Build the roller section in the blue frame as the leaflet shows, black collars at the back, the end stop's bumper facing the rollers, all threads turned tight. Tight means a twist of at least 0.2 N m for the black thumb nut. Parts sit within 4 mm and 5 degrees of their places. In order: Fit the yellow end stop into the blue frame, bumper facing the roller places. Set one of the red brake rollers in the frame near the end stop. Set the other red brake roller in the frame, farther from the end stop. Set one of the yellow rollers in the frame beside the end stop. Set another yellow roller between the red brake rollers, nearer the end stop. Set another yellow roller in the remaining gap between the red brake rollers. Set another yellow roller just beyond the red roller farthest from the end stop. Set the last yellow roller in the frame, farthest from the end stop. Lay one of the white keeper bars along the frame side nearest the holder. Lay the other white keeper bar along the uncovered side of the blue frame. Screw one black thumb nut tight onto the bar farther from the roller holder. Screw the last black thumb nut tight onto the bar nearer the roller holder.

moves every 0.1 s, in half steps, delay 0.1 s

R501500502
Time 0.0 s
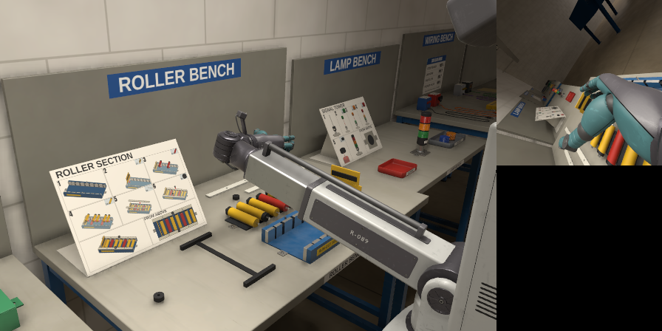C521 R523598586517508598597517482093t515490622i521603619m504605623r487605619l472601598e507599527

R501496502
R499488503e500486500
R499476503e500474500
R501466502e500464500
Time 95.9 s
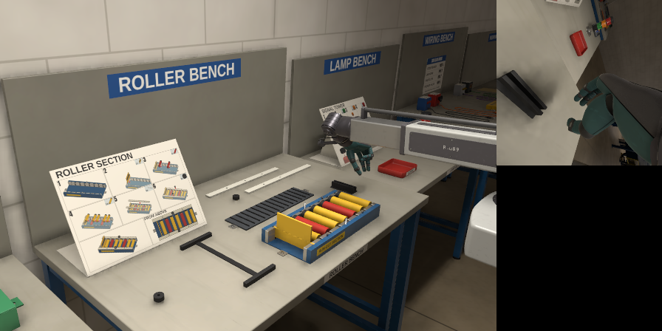C521 R612649644534588468566501575036t515522622i524573623m506573623r491531578l482532570e595601617

hold
hold
hold
hold
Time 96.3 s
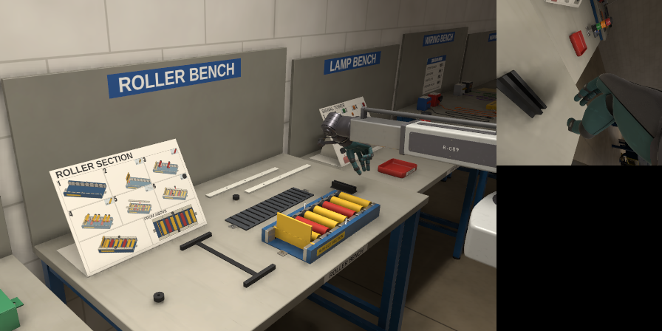C521 R612648643535588469566500575036t515522622i524573623m506573623r491531578l482532570e595601617

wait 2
Rt500499500i500502501m500498499
Rt499491501i498511500m499489495
Rt499479502i496522499m499474483
Rt500475500i494526496m500470473
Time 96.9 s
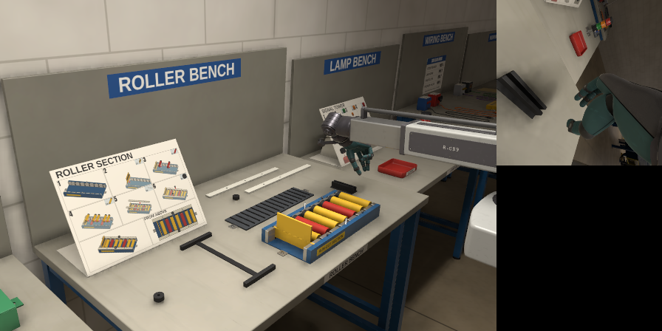C521 R612648643535588469566500575040t515518623i523579623m506566621r491531578l482532570e595601617

Rt501477499i495520496m499477474
Rt500485498
Ri497504498m501495492
Rt500497499m501497493
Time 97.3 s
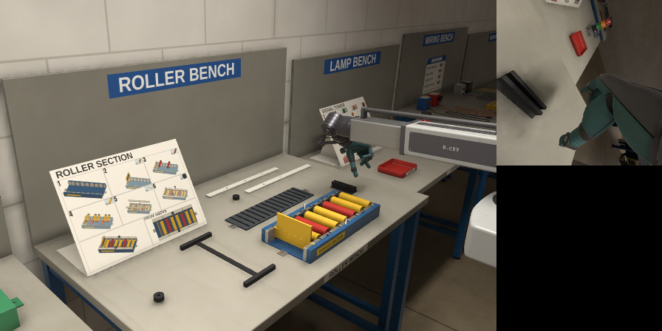C521 R612648643535588469566500575062t515493623i517602619m505539594r491531578l482532570e595601617

Ri498500500
R492500506t500504500i499496501
R478500510500498500500t500508500i500493502
R457500519502486503500t500510500i500491503
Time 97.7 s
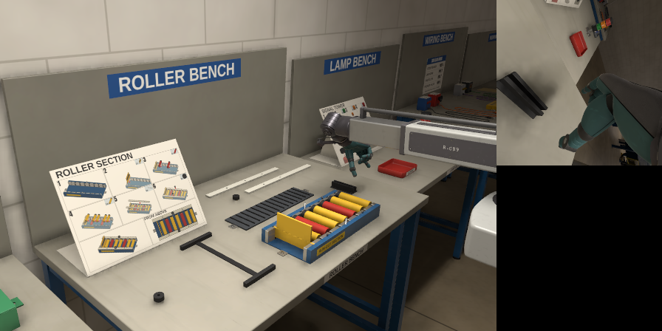C521 R611648644535588469566500575061t515492622i515601619m506536587r491531578l482532570e595601618

R439500527506472508500t500511500i500493502
R423500532508458512500t500510495i500493500
R414500534507448514500t500511489i500491494
R414500536507444517500t500509487i500490488
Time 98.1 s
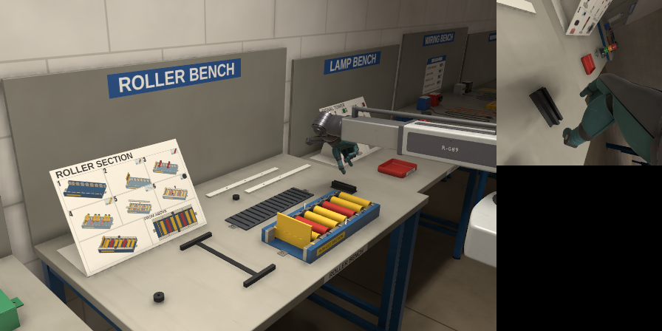C521 R598648649536591479551501586045t515504621i515592622m506536587r491531578l482532570e587600616

R414500536507444517500t501508489i501490484
R412500538505444518500t501509493i501490489
R415500538502444521500t501506496i502490494
R421500536501446519500t501505497i501496498
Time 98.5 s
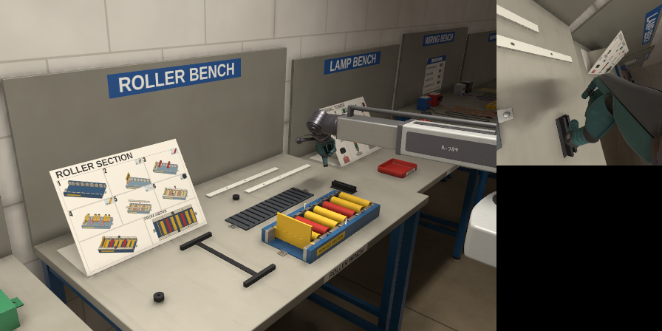C521 R576648659528596497505501600025t516517607i516578606m506536587r491531578l482532570e583598614

R429500534500452517500t500504498i500497500
R425504536498452518500t500501500i500499500
R418508539496450519500t500506499i501491498m500499498r500499498l501500499
R418516539495446518500t500502500i500498500m500501500r501500500l500500501
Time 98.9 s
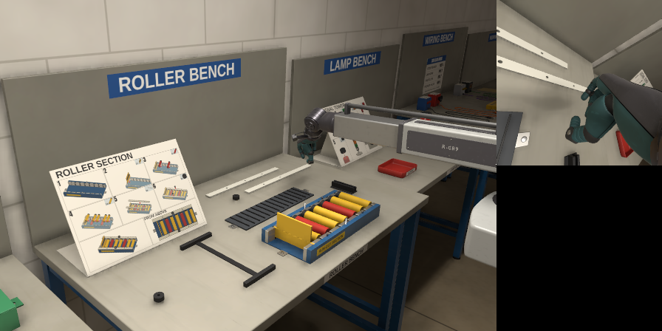C521 R559649667516599504468501595019t517521605i517574605m506536587r491531578l482532570e581598620

R423524540492444517500t501506498i501495498m500500499r500500499l501500500
R434530535491450516500t500499500i499503501m500501501r500500501l500500502
R445536530492458513500t500499500
R460534522495470511500
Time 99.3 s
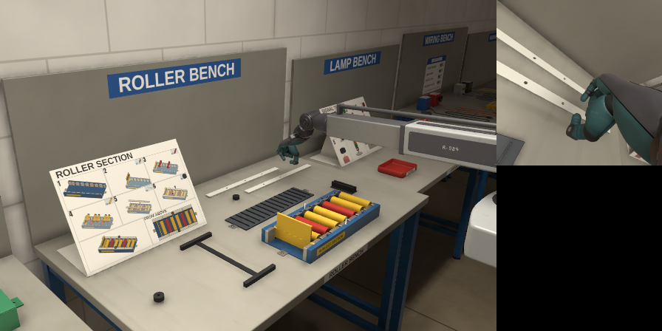C521 R542655674504600502434502575013t517525604i517570605m506536586r491531578l482532570e578602634

R471526515497486507500i500501500
R486516507r500500499
hold
R501500502500498500500
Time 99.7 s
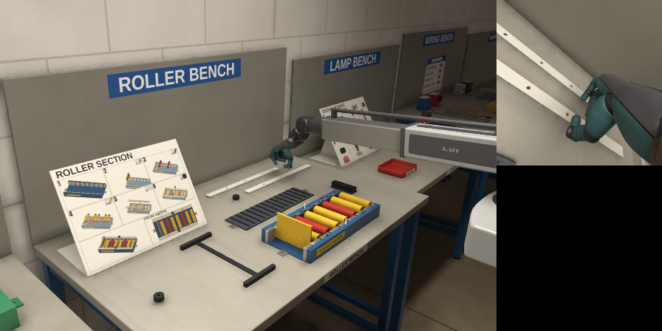C521 R536660677501600500427501568016t517524604i517572605m506537587r491531579l482532571e576607641

hold
hold
R500508500
R500520500
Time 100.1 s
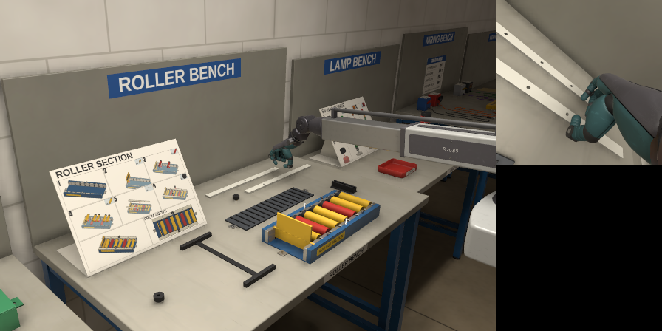C521 R537660677501600500426501568016t517523604i517572605m506537587r491531578l482532571e576607642

R500536500501502502500
R498546501
R500548500
R500542500
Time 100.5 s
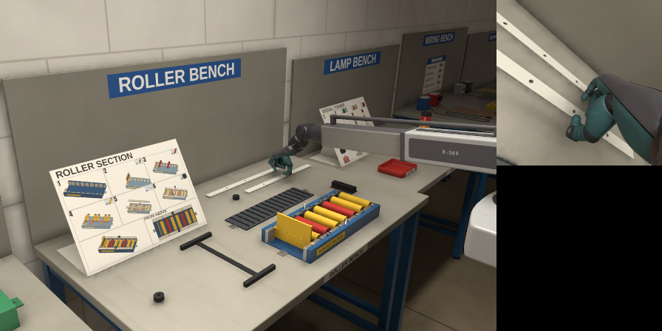C521 R536668677500600500427500568016t517523604i517572605m506537587r491531578l482532571e576614641

R500532500
R501520502
R501510502
hold
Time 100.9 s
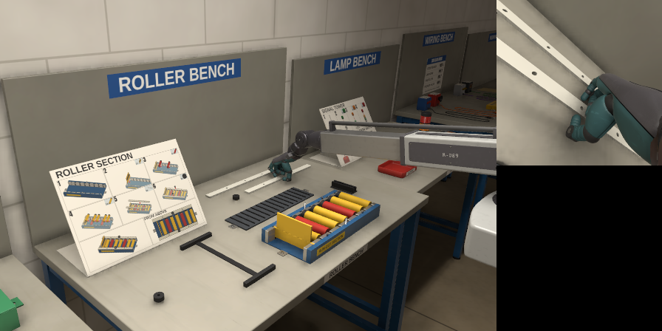C521 R536674677500600501427500568015t517524604i517571604m506537587r491531578l482532571e576620641

hold
Rt501504500i500498501
Rt501505500i500496501
hold
Rt500503500i500496501
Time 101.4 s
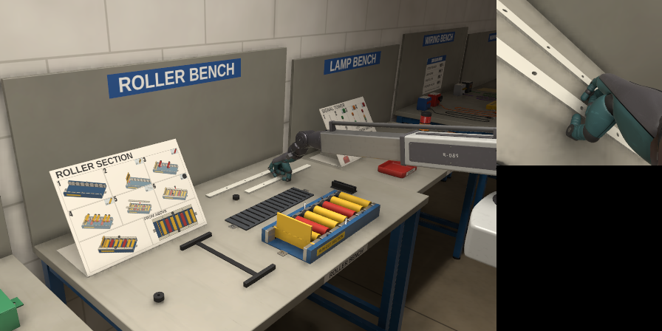C521 R536674677500600501427499568013t517526604i517571604m506537587r491531578l482532571e576620641

Rt500502500i501496501
hold
Rt500502500i500496500
Rt500498499i499500500
Rt500501499i500498500m500499499r500500498l501500499
Rt501503498i501495499m500498496r500499496l502499496
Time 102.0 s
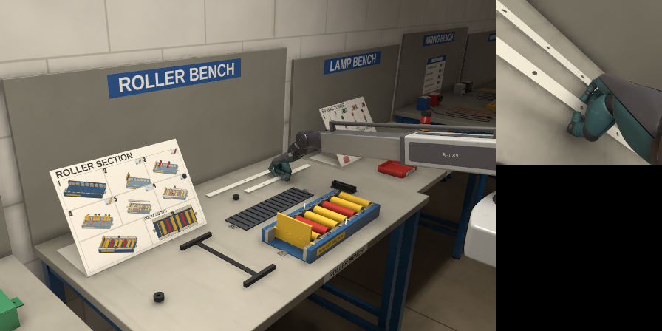C521 R536674677500600501427499568008t518529604i518567604m506537586r491531578l482532571e576620641

Ri501495499
Rt500504499i501494499m500498496r500499496l502499496
Rt500505499m500498496r500499496l502500496
Rm500498496r500499496l501500496
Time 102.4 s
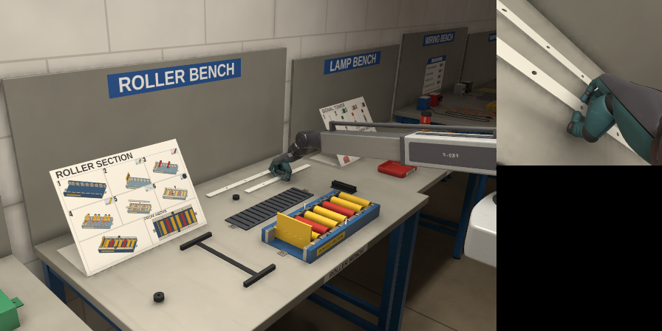C521 R536674677500600501427499568006t518529603i518566604m507534582r491530575l483531566e576620641

R500502500t500505498m500499496r500499496l501499496
R500496500m500499496r500499496l501499496
R500488500m500499496r500499496
R500480500m500499496r500499496
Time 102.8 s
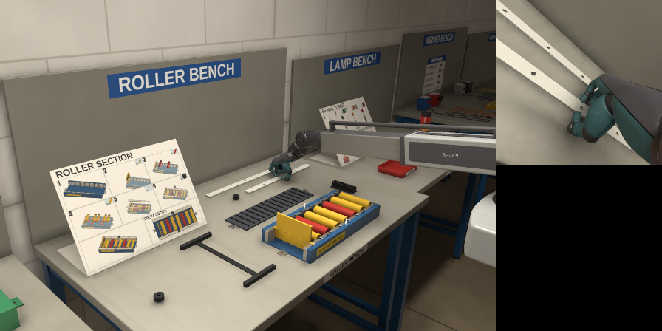C521 R536673677500600501427500568004t518530604i518566605m507533577r492529570l484530560e576620641

R501470502m500499496r500499496l500501499
R503460501
R503448491m500500497r500500496l500501499
R503434476
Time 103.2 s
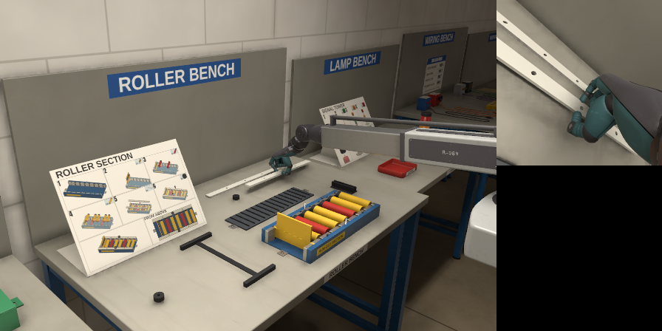C521 R536666676500600500427500568004t518530604i518566605m507531573r492528567l484530558e576614641

R507424457
R511418437m500501498r500500497
R513424419
R514436406498502501500
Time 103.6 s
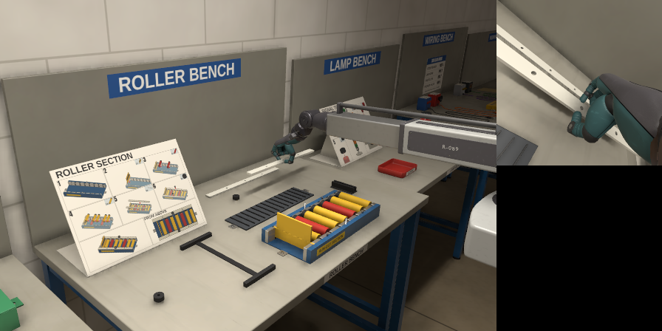C521 R538651667500600501427500568004t518530604i518566605m507532571r492528566l483531557e578600632

R515452396
R516470388
R515482386499500498500
R516492383
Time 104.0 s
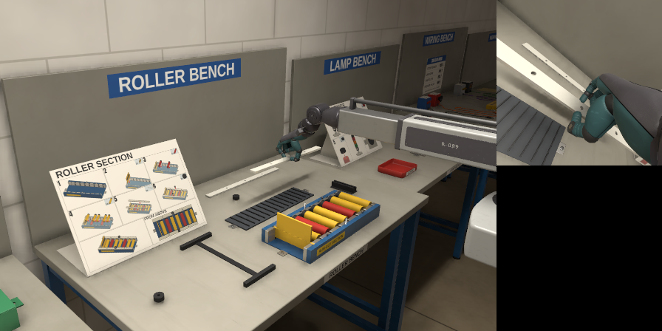C521 R541640641500600501428499569004t518530604i518566605m507533570r492528565l483531557e583591610

R517498382497502499500
R517500385
R517502385
R516506383
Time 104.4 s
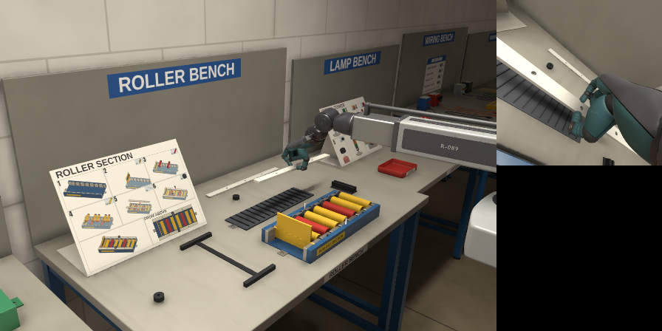C521 R545639615500600500429500570004t518530604i518566605m507533570r492528565l483531557e588590586

R516520391
R513538405
R509550427
R505556453
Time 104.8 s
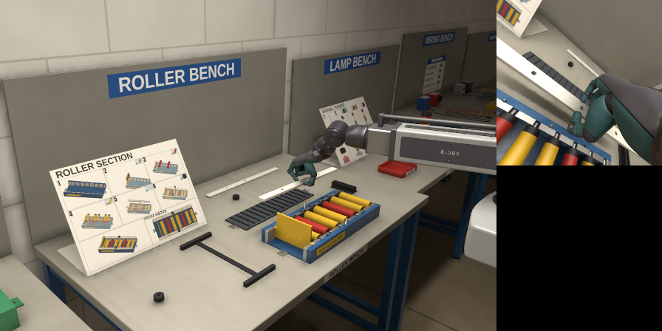C521 R548645592500600500429500570004t518530604i518566605m507533570r492528565l483531557e593593565

R505550475
R503534491
R502520499
hold
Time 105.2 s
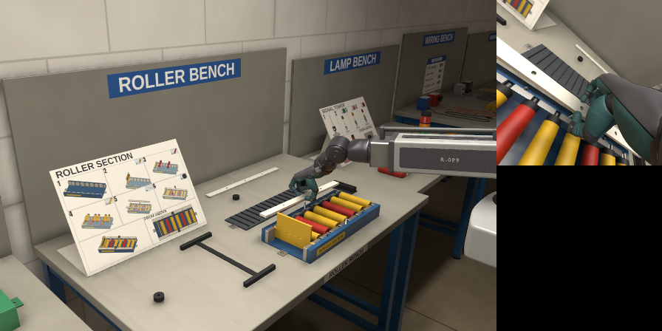C521 R549655586500600500428500570004t518530604i518566605m507533570r492528565l483531557e594602559

hold
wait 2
R503502501501500497500
R504504499501500494500
R504506499501500494500
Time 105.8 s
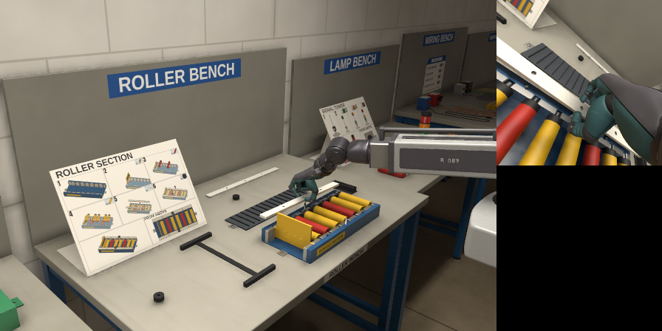C521 R549655586501600500428501570004t518530604i518566605m507533570r492528565l483531557e594602559

R504506499501500494500
R504504499
R504504499
R504504499
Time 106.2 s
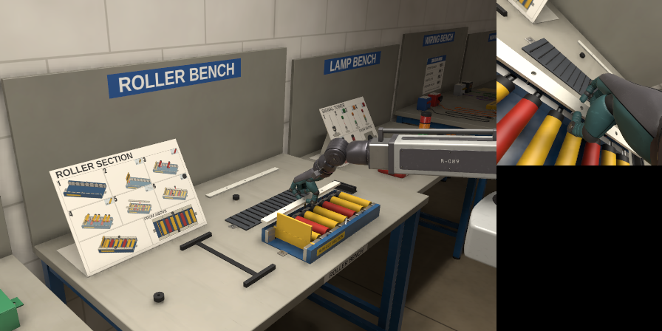C521 R550657586505600501428503570004t518530604i518566605m507533570r492528565l483531557e593603558

R503504501
R502502499
R502502499
R503502501
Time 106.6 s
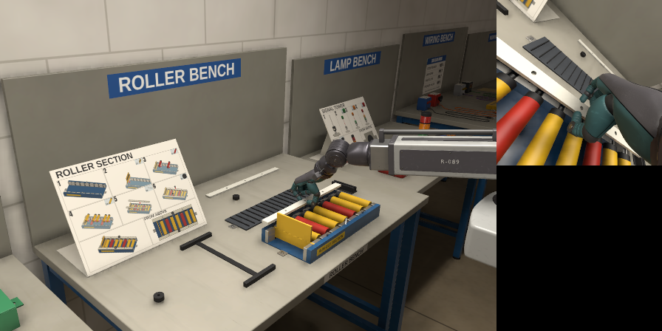C521 R550657585505600501428503570004t518530604i518566605m507533570r492528565l483531557e594604557

hold
R501502502
R499506503
R498508504
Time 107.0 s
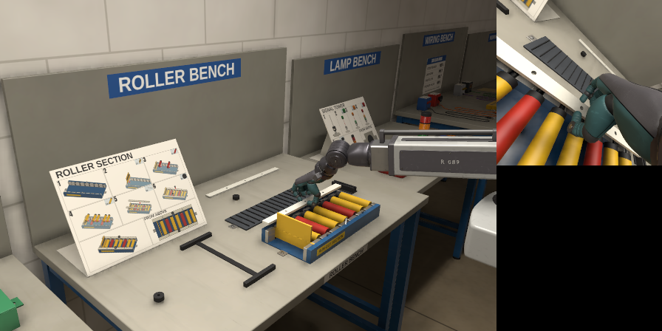C521 R551658585505600501428503570004t518530604i518566605m507533570r492528565l483531557e594604557

R499508503
hold
hold
hold
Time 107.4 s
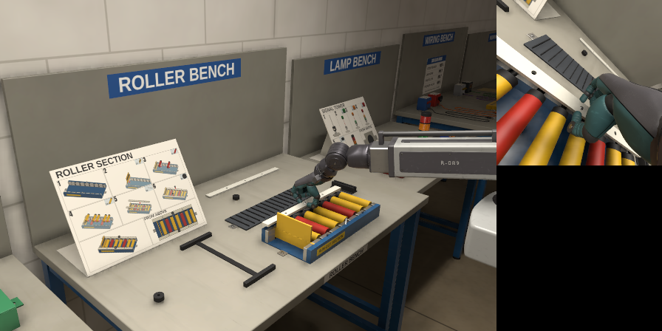C521 R550660585505600501428503570004t518530604i518566605m507533570r492528565l483531557e594605557

R499500503
R499502503501498497500
hold
R501502502501498497500
R501504504t501505498i501494497r500501498
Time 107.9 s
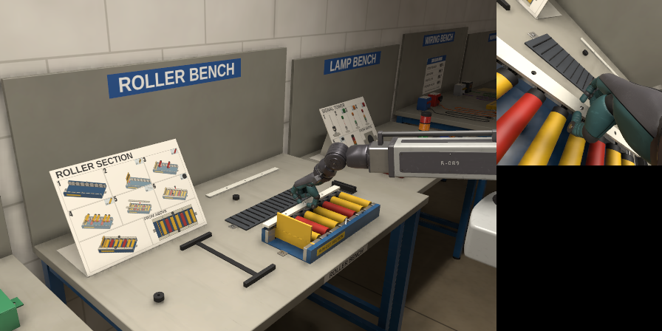C521 R550660585506600501428503569004t518530604i518566605m507533570r492528565l483531557e593605557

R499504506
R498502504500504500500
R499502503500508500500
R503502501500508500500
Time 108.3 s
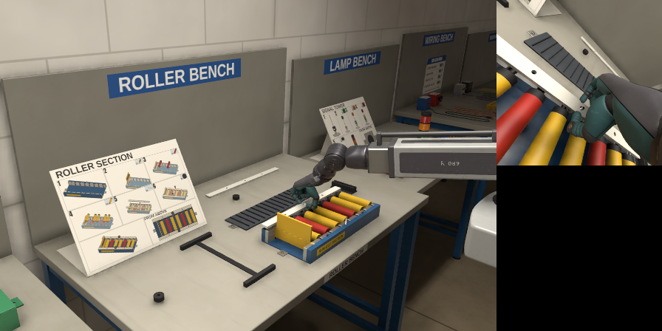C521 R550661585507600502429504570004t518529604i518565604m507533570r492529565l483531557e592606558

R504502499
R504502499500496500500
R503502501500492500500t501506498
R501502502
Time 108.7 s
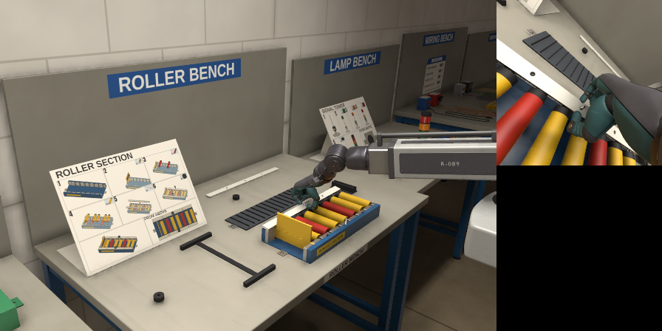C521 R551661585507600502429503570004t518530604i518565604m507533570r492529565l483531557e593606557

R499502503500500500500
R499504503
R499506503
R499506503
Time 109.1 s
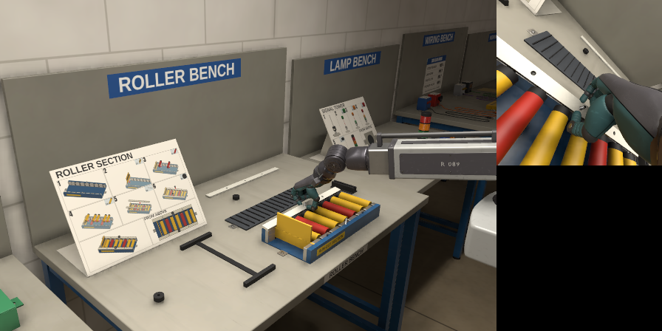C521 R551662585507600502429503570004t519530604i518565604m507533570r492529565l483531557e593607557

hold
hold
Rt500503499i500497499r500500499l501500500
Rt500500501i500499500r500500501l500500501
Rt500499500i500501500r499500500l500500501
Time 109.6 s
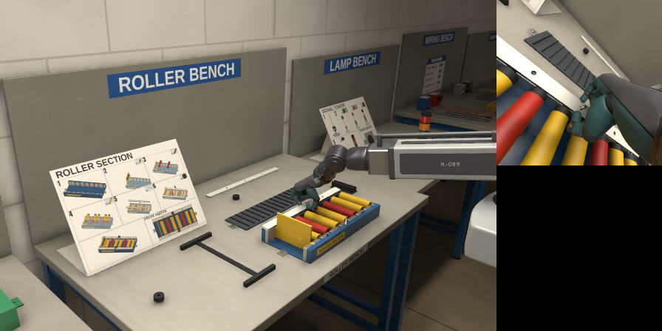C521 R551662585507600502429503570004t518530604i518565604m507533570r492529565l483531557e592607557

Rr500500499l500500501
Rt500498500i500501499r500500499l500500499
Rt500498500
Rt500494501i500504500
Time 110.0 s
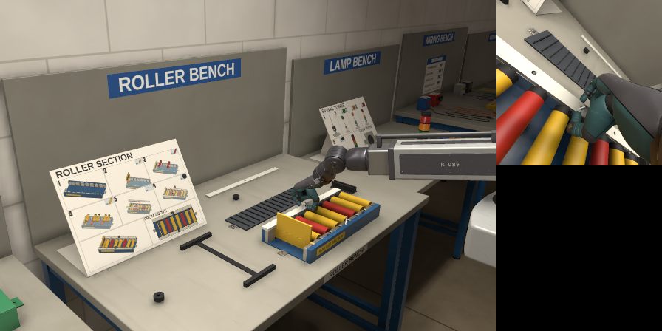C521 R550662585507600502429503570006t518529604i518567604m507533570r492529565l483531557e592607557

Rt500496500
Rm500500504r500500503l500500504
Rt499499500i499501501m500502509r499501506l500500505
R501496502t499500500l500501510
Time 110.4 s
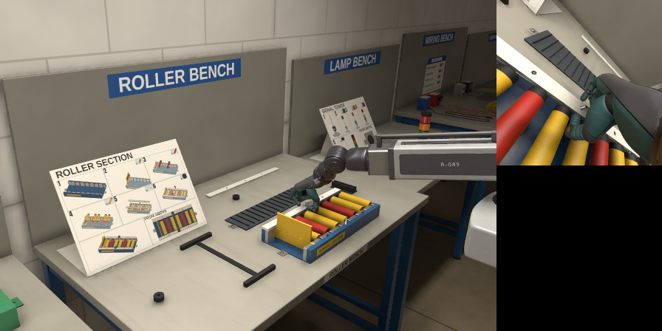C521 R550662585507600502429503570012t518524604i518570604m507533570r493529565l483531556e592607557

R501484502m500503509l500501506
R499468503m500502508r500501503
R499452503m500501503r500501503l500500505
R502450503m500501503r500501503l500500505
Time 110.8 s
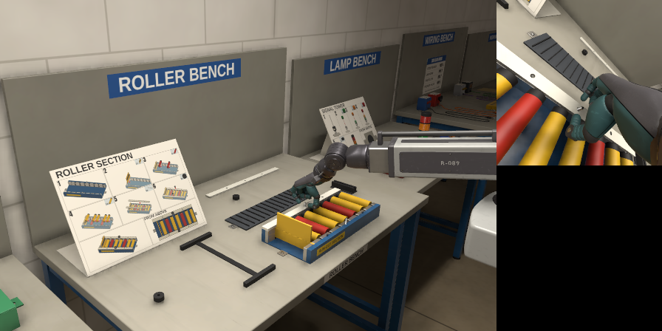C521 R550659585507600502429503570014t517524604i517571605m507535582r492530572l482531564e593604557

R502462503m500501502r500501503l500501505
R499478503r499501503
Rm499500502
R499498503
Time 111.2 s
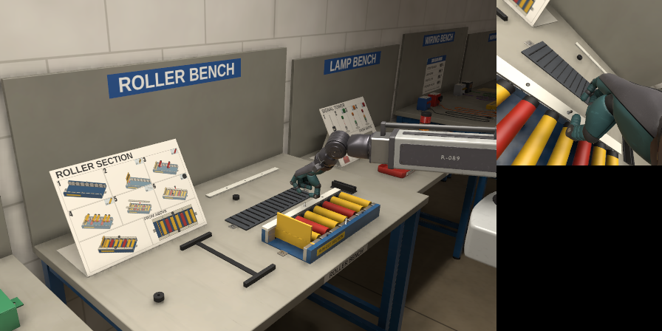C521 R551650585507600502429503570014t517524604i517571605m507536585r492531577l482532569e593598557

Rm500500502l500501501
hold
B503503500
B511512500
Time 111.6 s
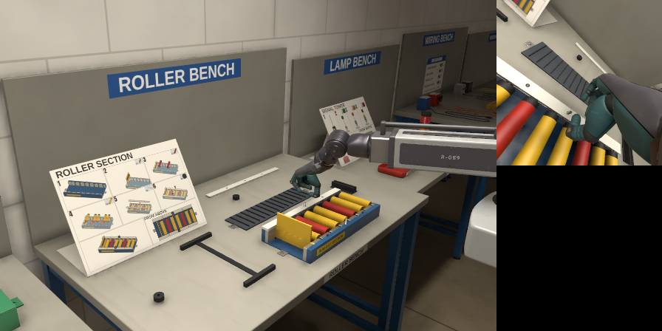C521 R551650585507600502429503570014t517524604i517571605m506536587r491532578l481532570e593597557

B521524500
B529532501
B532535501
R500500500 B530533500
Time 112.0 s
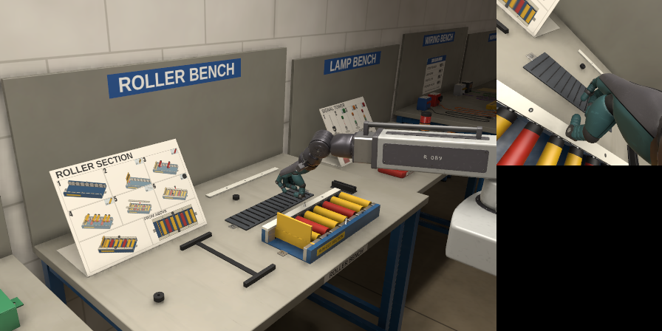C521 R538650585506600502429503570014t517524604i517571605m507536587r491532578l481532570e580598557

B522524500
B511513500
hold
hold
